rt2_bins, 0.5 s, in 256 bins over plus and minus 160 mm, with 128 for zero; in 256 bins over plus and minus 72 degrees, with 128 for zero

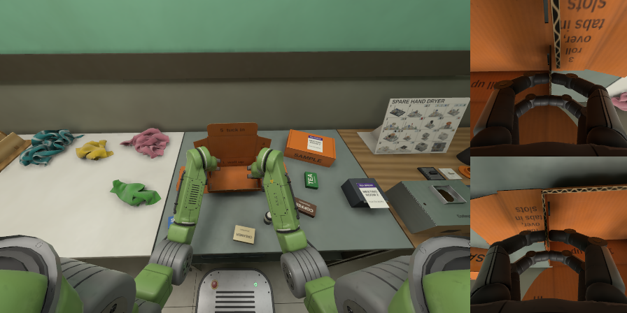R 535 -110 67, 43 1 -90, -3 100 0, 0, tips 18 -8 129, 18 7 129, -18 6 130, -18 -6 130. L 587 123 59, 53 0 -85, 1 100 0, 0, tips 19 9 132, 18 -5 132, -18 -5 127, -18 6 127. Base. Head 0 50. Camera 106 0 697, 65 0 -76, 0 -100 0

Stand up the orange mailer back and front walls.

0 142 129 110 128 126 128 255 128 128 128 128 128 128 128 128 128 128 128 128 128 128 128 128 128 128 254 128 128 128 128 128 128 128 128 128 128 128 128 128 128 128 128 128
